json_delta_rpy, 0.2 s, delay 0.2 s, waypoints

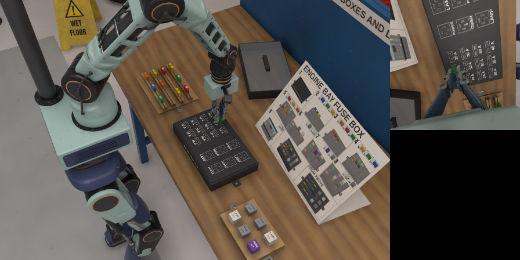R 417 -79 83, 0 0 -100, -100 -1 0, 8. Base. Camera -72 -873 1156, 28 56 -78, 89 -45 -1

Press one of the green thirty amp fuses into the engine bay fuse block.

{"arm": {"position": {"x": 0.0, "y": 0.0, "z": -12.0}, "grip": 0.00}, "base": {"forward": 0.2, "left": 0.3, "turn_left": 0.0}}
